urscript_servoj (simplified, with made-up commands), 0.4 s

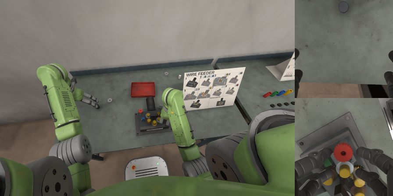R joints -8 -39 57 95 117 151 -27, 356 -159 125, 0 0 -100, -89 46 0, 36, tips 18 -26 146, 18 26 146, -18 26 147, -18 -26 147. L joints 16 -22 94 41 120 148 -166, 467 311 221, 0 0 -100, 0 -100 0, 126, tips 18 74 147, 18 -74 147, -18 -74 147, -18 74 147. Torso joints 829. Base. Head -8 58. Camera 100 -9 811, 52 -7 -85, -14 -99 0
right: servoj([-0.1418, -0.6727, 0.9984, 1.6625, 2.0491, 2.6311, -0.4733])
right: rq_move(182)
right: set_thumb([0.018, -0.026, 0.146])
right: set_index([0.018, 0.026, 0.146])
right: set_middle([-0.018, 0.026, 0.147])
right: set_ring([-0.018, -0.026, 0.147])
left: servoj([0.2854, -0.3924, 1.6355, 0.7218, 2.0982, 2.5766, -2.9005])
left: rq_move(0)
left: set_thumb([0.018, 0.074, 0.147])
left: set_index([0.018, -0.074, 0.147])
left: set_middle([-0.018, -0.074, 0.147])
left: set_ring([-0.018, 0.074, 0.147])
set_torso([0.829])
set_base([0.000, 0.000, 0.0000])
set_head([-0.1410, 1.0119])

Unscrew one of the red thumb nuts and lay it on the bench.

right: servoj([-0.1116, -0.6127, 0.9375, 1.6678, 2.0341, 2.6485, 0.1187])
left: servoj([0.2855, -0.3933, 1.6218, 0.7317, 2.1061, 2.5668, -2.8926])
set_torso([0.833])
set_base([0.000, 0.000, -0.0001])
set_head([-0.1431, 1.0093])
